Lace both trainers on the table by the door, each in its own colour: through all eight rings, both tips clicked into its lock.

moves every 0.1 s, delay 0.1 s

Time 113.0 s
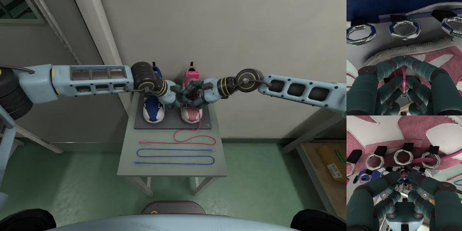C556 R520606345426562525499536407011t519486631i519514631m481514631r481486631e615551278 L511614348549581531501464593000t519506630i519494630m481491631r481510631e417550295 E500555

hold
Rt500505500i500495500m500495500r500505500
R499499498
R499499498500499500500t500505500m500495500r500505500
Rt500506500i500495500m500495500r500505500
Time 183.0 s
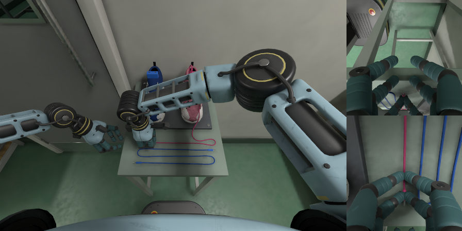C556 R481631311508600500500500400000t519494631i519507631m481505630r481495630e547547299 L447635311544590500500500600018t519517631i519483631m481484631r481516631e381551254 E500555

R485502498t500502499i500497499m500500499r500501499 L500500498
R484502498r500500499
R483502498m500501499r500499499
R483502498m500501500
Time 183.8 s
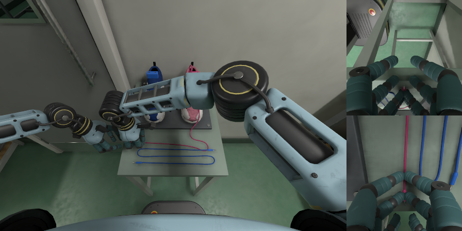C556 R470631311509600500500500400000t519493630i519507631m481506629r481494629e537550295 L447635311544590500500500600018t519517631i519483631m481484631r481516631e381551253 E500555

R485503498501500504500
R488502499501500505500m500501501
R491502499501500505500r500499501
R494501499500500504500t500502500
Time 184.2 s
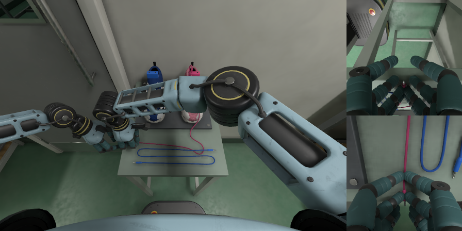C556 R464632311504600500500500400000t519493630i519506631m481507629r481493629e533552293 L447635311544590500500500600018t519517631i519483631m481484631r481516631e381551253 E500555

R496501498500500503500
R498501498m500499500r500501500
Rm500498500r500502500
Rt500503499m500497500r500503500
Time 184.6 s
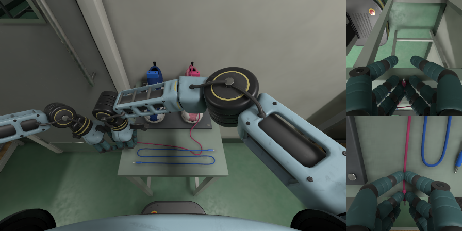C556 R462632311502600500500500400000t519493631i519506631m481508630r481492630e533552293 L447635311544590500500500600018t519517631i519483631m481484631r481516631e381551253 E500555

Ri500496499m500496500r500504500
Rm500496499
Rr500504499
Ri500496498m500496499r500504499
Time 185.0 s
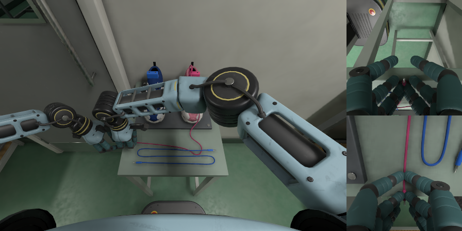C556 R462632311501600500500500400000t519494631i519507631m481507630r481493630e533552293 L447635311544590500500500600018t519517631i519483631m481484631r481516631e381551253 E500555

hold
Rr500505499
Rm500495499
Rt500503499
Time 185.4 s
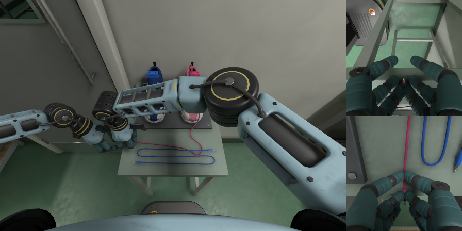C556 R462632311501600500500500400000t519494631i519507631m481507631r481494631e533552293 L447635311544590500500500600018t519517631i519483631m481484631r481516631e381551254 E500555

R502502498500500500500
hold
hold
Rm500495498
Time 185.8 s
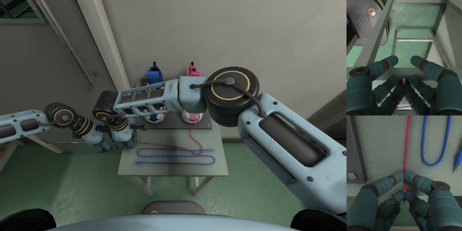C556 R462632311501600500500500400000t519494631i519507631m481507631r481493631e533552294 L447635311544590500500500600018t519517631i519483631m481484631r481516631e381551254 E500555

hold
hold
hold
Rt500502499
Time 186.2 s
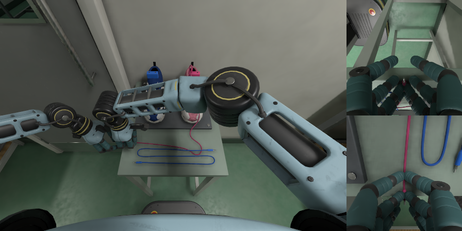C556 R462632311501600500500500400000t519494631i519507631m481507631r481493631e533552294 L447635311544590500500500600018t519517631i519483631m481484631r481516631e381551254 E500555

hold
hold
hold
hold
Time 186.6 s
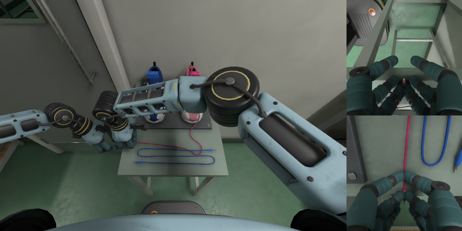C556 R462632311501600500500500400000t519494631i519507631m481507631r481493631e533552294 L447635311544590500500500600018t519517631i519483631m481484631r481516631e381551254 E500555

hold
hold
hold
hold
hold
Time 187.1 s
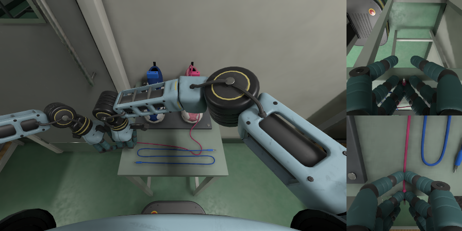C556 R462632311501600500500500400000t519494631i519507631m481507631r481493631e533552294 L447635311544590500500500600018t519517631i519483631m481484631r481516631e381551254 E500555

Rt500502499
Ri500497498 Lt500496501i500504501m500506500r500494500
L500502498500498501500i500504501
L500503497500497500500t500495500i500505500r500494500
Lt500494500i500506500m500506500r500494500
Lt500494500i500506500m500506500r500494500
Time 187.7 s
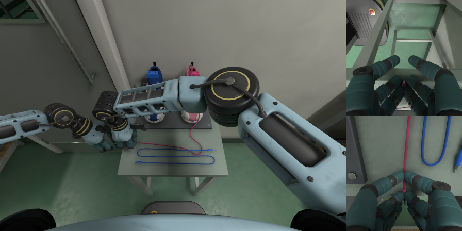C556 R462632311501600500500500400000t519494631i519507630m481507631r481493631e533552294 L447636310544590501498500600009t519513631i519487632m481489631r481511631e381551253 E500555

Lt500494500i500506500m500506500r500494500
Lt500495500i500506500m500501500r500499500
Lt500497498i500504498m500505497r500494497
Li500504497m500506496
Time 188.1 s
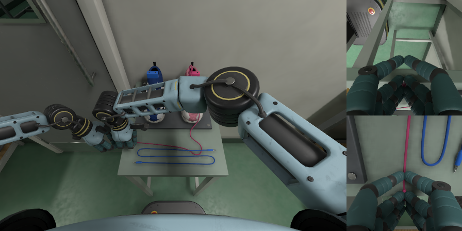C556 R462632311501600500500500400000t519494631i519507630m481507631r481493631e533552294 L447636310544590501498500600000t519506632i519493632m481492632r481508632e381551253 E500555

Lm500506497
Lr500494497
hold
hold
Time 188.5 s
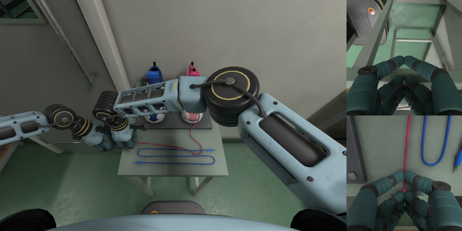C556 R462632311501600500500500400000t519494631i519507630m481507631r481493631e533552294 L447636310544590501498500600000t519506630i519493630m481492631r481507631e381551253 E500555

Li500503499
hold
hold
hold
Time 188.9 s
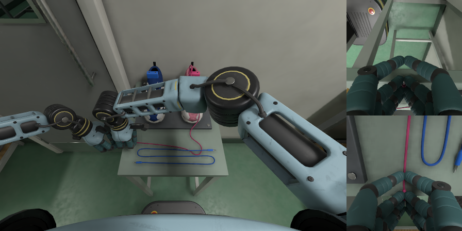C556 R462632311501600500500500400000t519494631i519507630m481507631r481493631e533552294 L447636310544590501498500600000t519506630i519493630m481492631r481507631e381551253 E500555

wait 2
Lt500499500i500502499m500504498r500496498
Lt500503500i500498500m500500499r500501499
Lt500506501i500494501m500495500r500506500
Lt500507501i500493501m500494500r500506500
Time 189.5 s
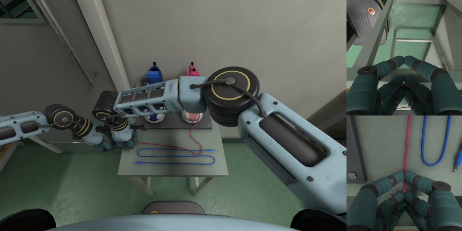C556 R462632311501600500500500400000t519494631i519507630m481507631r481493631e533552294 L447636310544590501498500600000t519508630i519492630m481491631r481508631e381551253 E500555

Lm500494500r500506500
Li500497500m500497500r500503500
Lt500501500
hold
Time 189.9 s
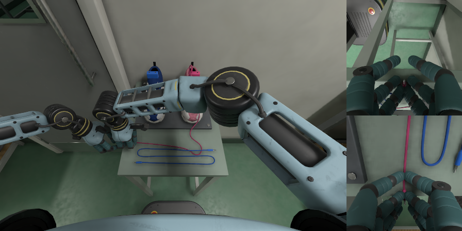C556 R462632311501600500500500400000t519494631i519507630m481507631r481493631e533552294 L447636310544590501498500600012t519514631i519486631m481486631r481514631e381551253 E500555

hold
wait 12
L501499498500499501500t500494500i500505500m500505500r500495500
L501499498500498501500
L501499498t500494500i500505500r500495500
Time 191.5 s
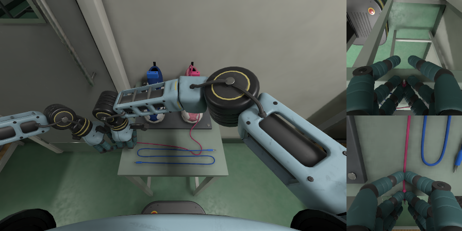C556 R462632311501600500500500400000t519494631i519507630m481507631r481493631e533552294 L447636310544590502496500600005t519510631i519489631m481489631r481511631e381551253 E500555

Lt500494500i500505500m500505500r500495500
Li500505500m500505500r500495500
Li500505500m500502500r500497500
Lt500497498i500505498m500504498r500495498
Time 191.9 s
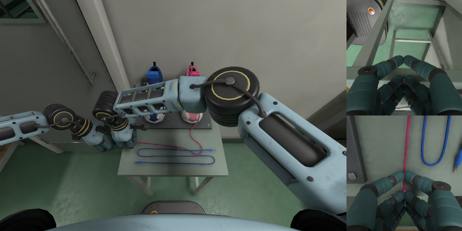C556 R462632311501600500500500400000t519494631i519507630m481507631r481493631e533552294 L447635310544590502496500600000t519506632i519493632m481491631r481508632e381551253 E500555

Lm500505497r500495497
Li500504497
hold
hold
Lm500504498
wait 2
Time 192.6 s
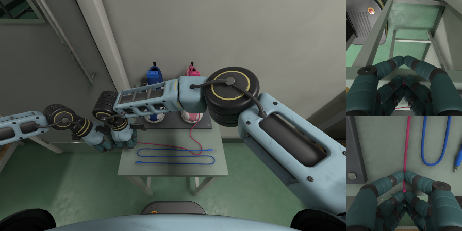C556 R462632311501600500500500400000t519494631i519507630m481507631r481493631e533552294 L447635310544590502496500600000t519505631i519493631m481492631r481508631e381551253 E500555

hold
hold
Lt500498499
hold
Li500503498
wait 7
R502501499
R504498499t500500499i500498500m500496499r500504499
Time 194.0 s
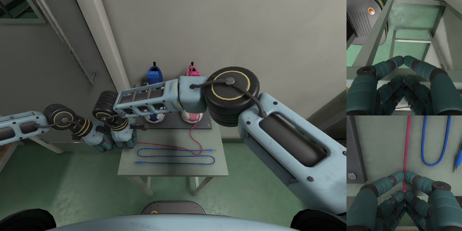C556 R462632311501600500500500400000t519494631i519507630m481507631r481493631e533552294 L447635310544590502496500600000t519505631i519492630m481492631r481508631e381551253 E500555

R506494499t500496500i500503500m500502499r500498499
R509489498t500492501i500508501m500507500r500493500
R511484498t500492501i500509501m500510501r500490501 L501499498
R517480499500500501500r500492501 L502497498
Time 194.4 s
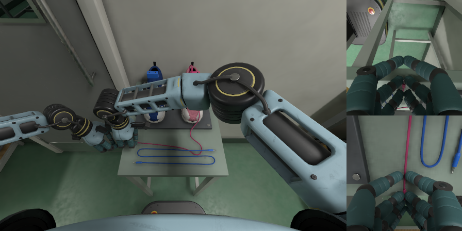C556 R464628310501600500500500400009t519487631i519513631m481511631r481489631e536549295 L447635310544590502496500600000t519505631i519492630m481492631r481508631e381551252 E500555

R523477502501499503500i500503500m500504500 L502493498
R533477504501499506500 L504488498
R541478507502498508500 L509482499501500499500
R546478508502498509500 L521477503502501498500
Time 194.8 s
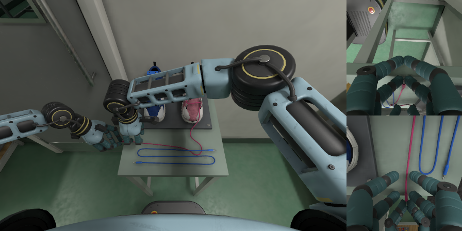C556 R472621312496600502501502400015t519485631i519516631m481515631r481485631e545544298 L448632310544590502496500600000t519505631i519492630m481492631r481508631e381551252 E500555

R548478509502498510500 L534474508503501496500
R548479509502498510500 L543473511505501495500
R548479509502498510500 L547473512505501495500
R548479509502498510500 L547472512505501495500
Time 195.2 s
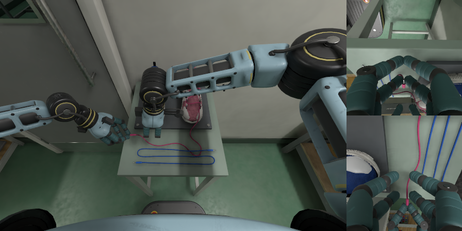C556 R488613315484599504503505400015t519485631i519515631m481515631r481485631e567538300 L459623314548588506496496600000t519505631i519492630m481492631r481508631e381549255 E500555

R548479509502497510500 L548472512505501495500e518491537
R548480509503497510500 L548473512506501494500e520490537
R547480509503497510500 L548475513506501494500
R545481511503498512500 L547479514506501494500
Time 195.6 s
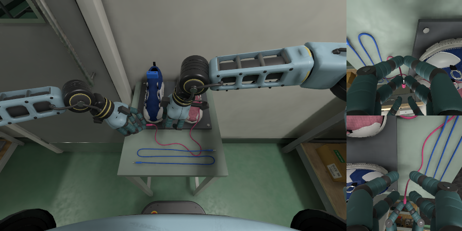C556 R506605320470595507506509401015t519485631i519515631m481515631r481485631e595537292 L478612319554584511498489599000t519505631i519492630m481492631r481508631e387545268 E500555

R542483512503497514500 L546483514506500494500
R535487514504496516500 L545488514505500494500
R529490514504496518500 L544493515505499494500
R524492514504496518500 L543496516506499494500
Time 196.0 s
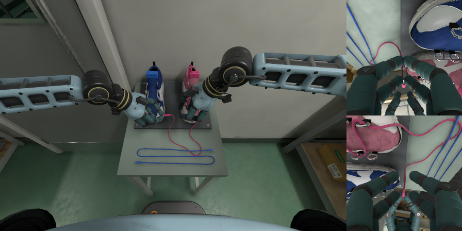C556 R518599325452587509508515401015t519485631i519515631m481515631r481485631e612541281 L493607325559579516497483599000t519505631i519492630m481492631r481508631e395544279 E500555

R521493514505496518500 L542498516506499494500e532502530
R519494514505496518500 L542499515506499494500
R518495514505496518500 L541499515506498494500
R516495512505497516500 L536499513505498494500
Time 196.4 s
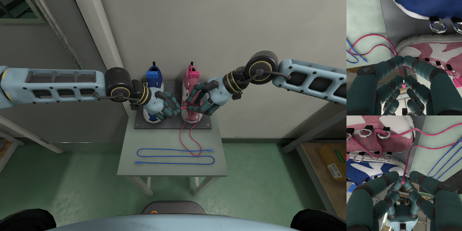C556 R524596329436576511508521403015t519485631i519515631m481515631r481485631e618546274 L507606331564574520495478597000t519505631i519492630m481492631r481508631e403543286 E500555

R513496510504498513500 L529500510504499495500
R505500506502499508500 L518500505
R498504502501499504500
R494506500
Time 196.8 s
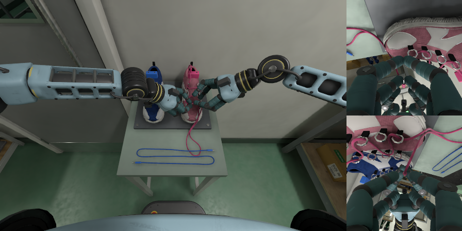C556 R527595333425565512508526404015t519485631i519515631m481515631r481485631e621551269 L516605335567570524493474596000t519505631i519492630m481492631r481508631e411545292 E500555

R493506499
R494505499
R495505499
hold
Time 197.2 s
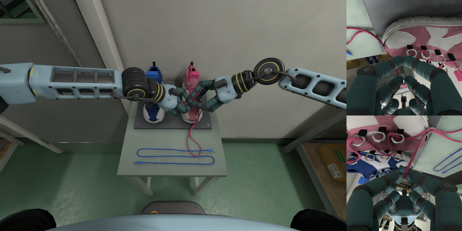C556 R526597334425565511508526404015t519485631i519515631m481515631r481485631e621552270 L516605335567570524492474596000t519505631i519492630m481492631r481508631e411545292 E500555

hold
hold
hold
R499499497500501500500t500506500i500495500m500495500r500506500
R499498497
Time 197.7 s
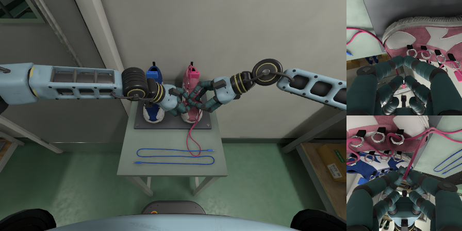C556 R525597334425565512508526404013t519486631i519515631m481515631r481485631e621552270 L516605335567570524492474596000t519505631i519492630m481492631r481508631e411545292 E500555

R499498497t500506500i500495500r500506500
Rt500506500i500495500m500495500r500506500
Rt500501500i500499500m500495500r500506500
hold
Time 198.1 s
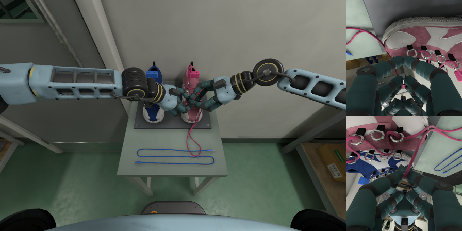C556 R525597333425565512507526404004t519491632i519512632m481509631r481493632e621552270 L516605335567570524493474596000t519505631i519492630m481492631r481508631e411545292 E500555

Rm500495500
Rt500506498i500493497m500496498r500505497
Rt500510496i500488495m500491495r500510494
Ri500488495
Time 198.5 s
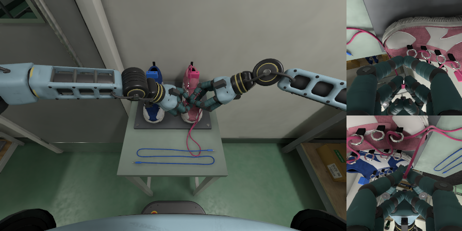C556 R525597333425565512507526404003t519492631i519511631m481507631r481495631e621551270 L516605335567570524493474596000t519505631i519492630m481491631r481508631e411545292 E500555

hold
Rr500509496
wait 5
Lt500499499i500503499r500497498
Lt500503500i500499500m500500499r500500499
Lt500508500i500494500m500496500r500505500
Lt500508501i500493501m500495501r500506501
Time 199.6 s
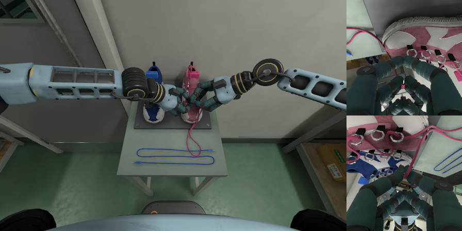C556 R525597333425565512507526404002t519493631i519511631m481507630r481495631e621552270 L516605335567570524493474596000t519506631i519492630m481491631r481508631e411545292 E500555

Li500495501m500495501
Lt500502500r500503500
Lm500499500
hold
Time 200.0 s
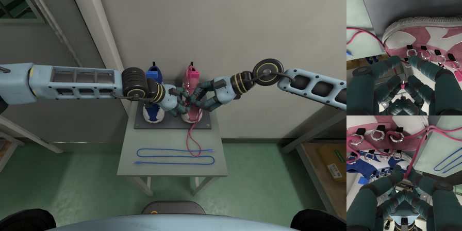C556 R525597333425565512507526404002t519493631i519511631m481507630r481495631e621552270 L516605335567570524492474596011t519514631i519486631m481486631r481514631e411545292 E500555

L498502497
L495502497
R500503500501501501500 L489503499501500502500
R500508503502502503500 L482503502502500507500
R500514508502504504500 L479502506503500512500
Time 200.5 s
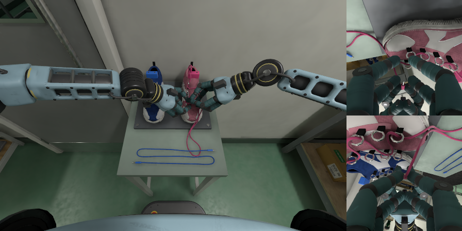C556 R525597334424564513506527404002t519493631i519511631m481507630r481495631e621552270 L514606335566571525493473596011t519514631i519486631m481486631r481514631e410545291 E500555

R501519512503505506500 L480500510504500518500e512486506
R501521511503505506500 L486503510504500521500e520483510
R500519507502504505500 L494509508504499521500e531486515
R499515502 L502513504503498519500
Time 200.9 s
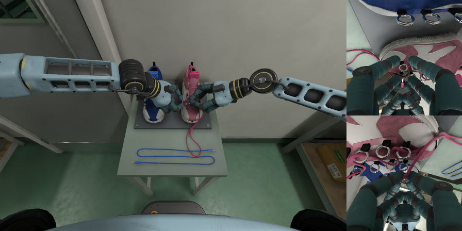C556 R525604338421558519499530405002t519493631i519511631m481507630r481495631e620556270 L507607340548583528500468595011t519514631i519486631m481486631r481514631e413539292 E500555

R498511500501502501500 L505514501502497515500
R498507498 L505510499501498510500
R498504498 L503506498
R498501498
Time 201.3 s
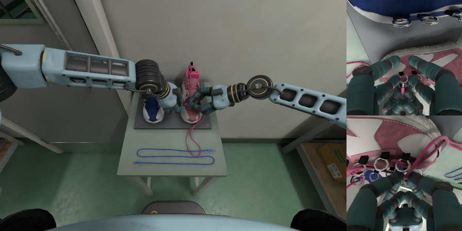C556 R525607339420557521497530405002t519493631i519511631m481507630r481495631e620558270 L509611340535589530503467594011t519514631i519486631m481486631r481514631e421537296 E500555

hold
hold
hold
R499501499500499500500 L499502498501500499500
R498501500500497500500 L500503498501500498500
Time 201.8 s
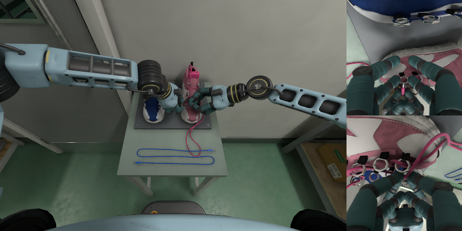C556 R525607339420557521497530405002t519493631i519511631m481507630r481495631e620558270 L509611340535589531502466594011t519514631i519486631m481486631r481514631e421537296 E500555

R494501501 L500505499500501496500
R490502500 L500506500500501495500
R488503499500500500500 L500506500500501495500
R488503499 L500506499500502495500
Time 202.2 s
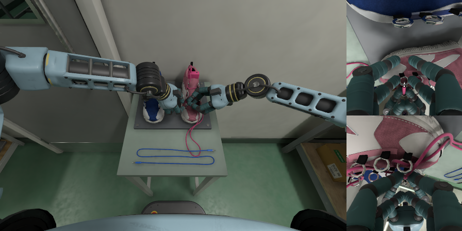C556 R523608339420557518499530405002t519493631i519511631m481507630r481495631e618559272 L509613341539587531502466594011t519514631i519486631m481486631r481514631e420539295 E500555

R490502499 L500506499500502496500
R492501499 L500505499500501497500
R494501498
L500502498500500499500
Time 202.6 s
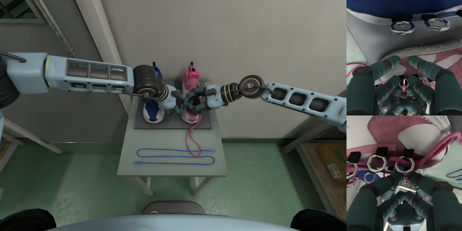C556 R519608340420557519499530405002t519493631i519511631m481507630r481495631e617559274 L510615341544585530502466594011t519514631i519486631m481486631r481514631e419541295 E500555

hold
R499500498
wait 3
L499501497
L498501497
hold
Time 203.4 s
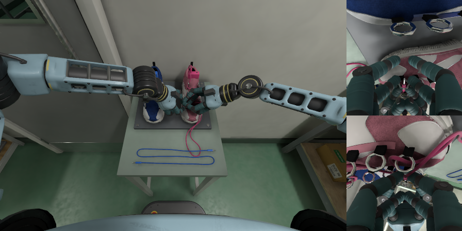C556 R519608340420557519499530405002t519493631i519511631m481507630r481495631e617559274 L509615341544585530502466594011t519514631i519486631m481486631r481514631e418541295 E500555

hold
hold
L500501498501501500500t500496500i500505500m500505500r500496500
L500501498501502501500
L500501498t500496500i500505500m500505500r500496500
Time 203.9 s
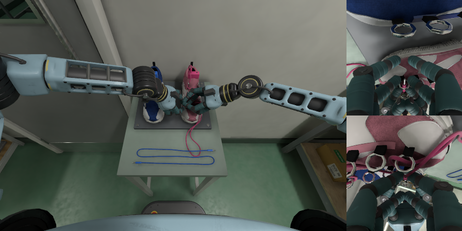C556 R519608340420557519499530405002t519493631i519511631m481507630r481495631e617559274 L509615341544585530503466594006t519511631i519489631m481489631r481512631e418541295 E500555

L500500498t500495500i500505500m500505500r500496500
L500500498500501500500i500505500m500505500r500496500
Lt500495500r500496500
Lt500499499i500504498m500504498r500497498
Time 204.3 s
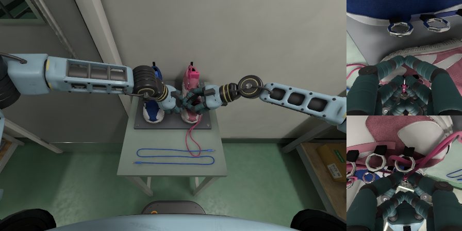C556 R519608340420557519499530405002t519493631i519511631m481507630r481495631e617559274 L510615342544585529504466594000t519507631i519493632m481492632r481509631e418541295 E500555

Lt500498498i500505497m500505497r500496497
hold
Lt500498499i500504498r500496498
hold
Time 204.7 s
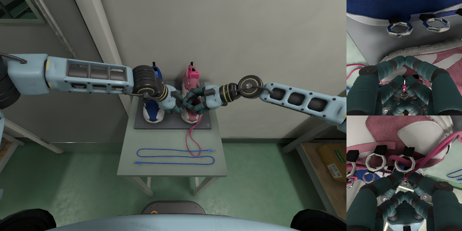C556 R519608340420557519499530405002t519493631i519511631m481507630r481495631e617559274 L510615342544585529504466594000t519507630i519494631m481493631r481509630e418541295 E500555

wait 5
Rt500506497i500489496m500494497r500507496
Rt500501499i500495498m500499499r500501499
Rt500495500i500502499m500506500r500493500
Rt500493500i500504500m500508501r500490501
Rt500493500i500505500
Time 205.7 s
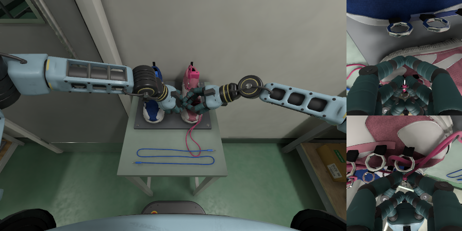C556 R519609340420557519499530405008t519488631i519512631m481511630r481490631e617559274 L510615342544585529504466594000t519507631i519494631m481493631r481509630e418541295 E500555

Rt500496500i500503500
Rr500498500
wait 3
R499499498
R499497498
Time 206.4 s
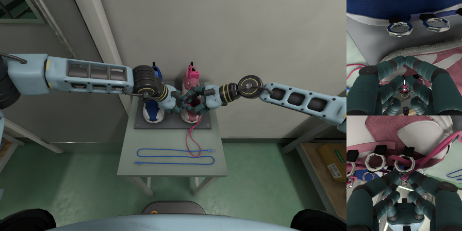C556 R519608340420557519499530405014t519485631i519515631m481515631r481485631e617559274 L510615342544585529504466594000t519507631i519494631m481493631r481509630e418541295 E500555

R499495497e495497507 L498501498
R499493496e495497507 L495502498
R499492496 L491502498
R499491496 L488503498
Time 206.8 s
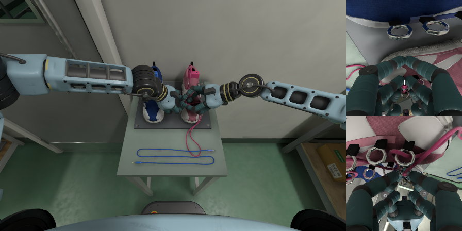C556 R519606339420557519499530405014t519485631i519515631m481515631r481485631e617556274 L508615342544585529504466594000t519507631i519494631m481493631r481509630e417541295 E500555

R499491496499500499500 L486500498503499503500
R499491497497501496500 L485496498506498508500
R499492498496501494500 L486490497510498512500
R499495499495502492500 L489487496512498515500e513482503
